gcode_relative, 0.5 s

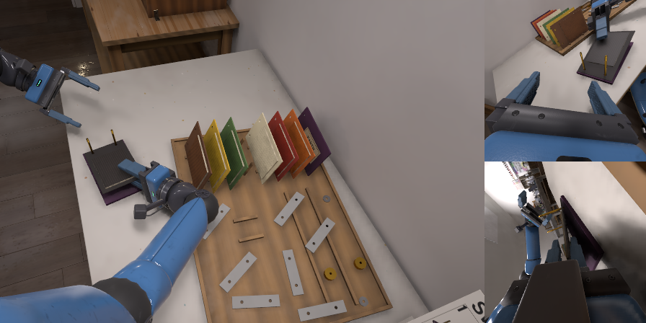R 485 43 42, 8 97 -22, -12 -21 -97, 22. L 568 232 82, 26 -89 -37, -87 -5 -50, 94. Base. Camera 166 -346 758, 55 19 -81, 46 -88 11

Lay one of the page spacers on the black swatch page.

T1 G91 G1 X-7.0 Y-10.9 Z-0.4 A0.0 B0.0 C0.0 S23.6
